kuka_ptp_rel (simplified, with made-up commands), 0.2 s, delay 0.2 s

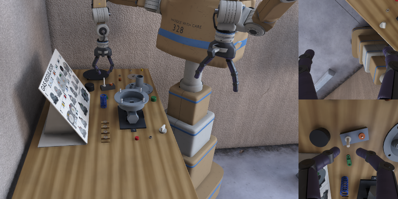R joints 107 63 -126 121 -68 -4 6, 296 -392 107, -1 0 -100, -74 67 1, 30, tips 0 -24 146, 0 23 146. L joints 137 31 -127 99 -74 36 -120, 398 293 320, 0 0 -100, 0 -100 0, 126, tips 0 75 146, 0 -74 147. Torso joints 551. Base. Camera 1215 617 714, -70 -52 -49, -62 78 5

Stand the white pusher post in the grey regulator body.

R: GRIP(29.7)
L: PTP_REL {A1 -0.02, A2 -0.02, A3 -0.02, A4 -0.06, A5 0.00, A6 0.01, A7 -0.04}
